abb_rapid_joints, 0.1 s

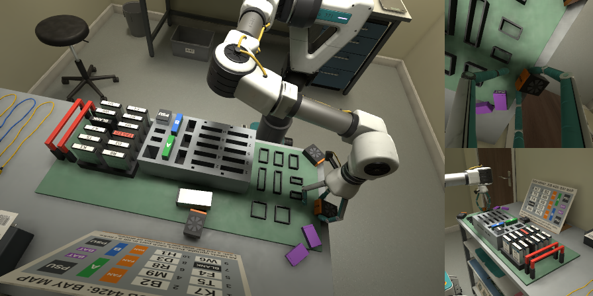R joints 94 14 -99 100 86 -82 1, 562 72 851, 4 -1 -100, 10 100 0, 55, tips 0 -33 199, 30 17 199, -30 17 199. Torso joints 311. Base. Camera 870 -250 1538, -56 -1 -83, -16 98 10
MoveAbsJ [94.0,14.4,-98.9,99.9,86.0,-81.6,1.4], vmax, fine, tool0;
g_MoveTo 55.0;
Set_thumb [0.0,-32.7,199.4];
Set_index [30.3,16.7,199.4];
Set_middle [-30.1,16.5,199.1];
Set_torso [311.5];
Set_base [0.0,0.0,0.0];

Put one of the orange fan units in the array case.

MoveAbsJ [94.7,14.4,-98.3,100.2,86.8,-82.3,1.6], vmax, fine, tool0;
g_MoveTo 51.6;
Set_thumb [0.0,-33.1,198.6];
Set_index [27.7,16.5,198.9];
Set_middle [-27.5,15.6,198.8];
Set_base [0.0,-0.1,0.0];
